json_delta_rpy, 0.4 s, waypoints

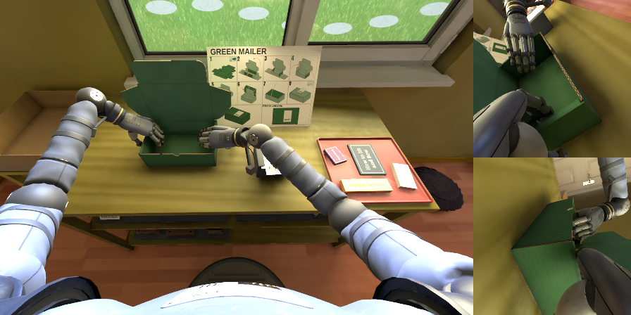R 584 77 32, 60 22 -77, -13 98 18, 96, tips 15 -12 123, 21 105 124, 4 106 125, -12 106 122, -28 104 103. L 567 322 37, 0 1 -100, -4 100 1, 40, tips 15 -19 125, 21 -74 126, 4 -74 126, -13 -75 121, -28 -76 110. Base. Head 0 54. Camera 123 0 585, 58 0 -81, 0 -100 0

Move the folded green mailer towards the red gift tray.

{"right": {"position": {"x": -1.8, "y": -1.3, "z": 12.1}, "rotation": {"roll": 0.0, "pitch": -0.3, "yaw": 0.0}, "thumb": {"thumb_x": 0.0, "thumb_y": -0.3, "thumb_z": -0.1}, "index": {"index_x": -0.1, "index_y": 0.3, "index_z": -0.1}, "middle": {"middle_x": 0.1, "middle_y": -0.4, "middle_z": 0.1}, "ring": {"ring_x": 0.1, "ring_y": -0.2, "ring_z": -0.3}, "little": {"little_x": -0.1, "little_y": 0.8, "little_z": -0.1}}, "left": {"position": {"x": -1.8, "y": 0.1, "z": 14.0}, "rotation": {"roll": 0.1, "pitch": -0.1, "yaw": 0.0}, "thumb": {"thumb_x": 0.1, "thumb_y": -0.1, "thumb_z": 0.0}, "index": {"index_x": 0.0, "index_y": -0.1, "index_z": 0.0}, "middle": {"middle_x": 0.0, "middle_y": -0.4, "middle_z": 0.1}, "ring": {"ring_x": 0.0, "ring_y": -0.1, "ring_z": 0.0}, "little": {"little_x": 0.0, "little_y": -0.2, "little_z": 0.0}}}
